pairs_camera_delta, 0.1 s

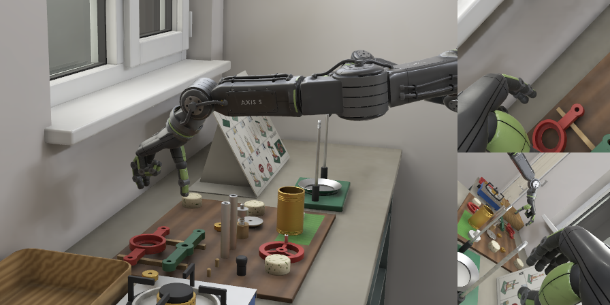R 268 -119 1989, -46 87 -18, -35 -37 -86, 30, tips 15 25 124, 21 69 126, 4 69 125, -12 70 122, -28 72 109. L -132 67 1485, 0 95 30, 85 16 -50, 86, tips 15 4 125, 23 -97 126, 6 -97 126, -10 -40 66, -22 -39 59. Base. Camera 588, 2 -97 -25

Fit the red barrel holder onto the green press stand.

R: position x=+0 y=+0 z=+0 rotation rx=-0.1 ry=+0.0 rz=+0.0 grip=+1 thumb thumb_x=+0 thumb_y=+0 thumb_z=+0 middle middle_x=+0 middle_y=+0 middle_z=+0 ring ring_x=+0 ring_y=+0 ring_z=+0 little little_x=+0 little_y=+0 little_z=+0 | L: position x=-29 y=+38 z=-15 rotation rx=-2.2 ry=-0.4 rz=+1.3 grip=-1 thumb thumb_x=+0 thumb_y=+0 thumb_z=+0 index index_x=+0 index_y=+0 index_z=+0 middle middle_x=+0 middle_y=+0 middle_z=+0 ring ring_x=+0 ring_y=+0 ring_z=+0 little little_x=+0 little_y=+0 little_z=-1 | base forward=+0 left=+0 turn_left=+0.0
